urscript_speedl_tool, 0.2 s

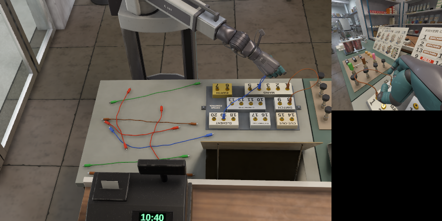R 382 1312 1305, 61 75 25, 42 -5 -90, 13, tips 17 25 104, 17 70 106, 6 36 86, -9 31 79, -18 32 71. Base. Camera 1484, -7 76 64, 100 9 0

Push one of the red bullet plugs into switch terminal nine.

speedl(in_tool([-0.155, -0.067, -0.151, -0.07, -0.31, 0.09]), a=5)
rq_move(219)
set_thumb([0.000, 0.000, 0.000])
set_index([0.000, 0.000, 0.000])
set_middle([0.000, 0.000, 0.000])
set_ring([0.000, 0.000, 0.000])
set_little([0.000, 0.000, 0.000])
set_base([0.000, 0.000, 0.00])
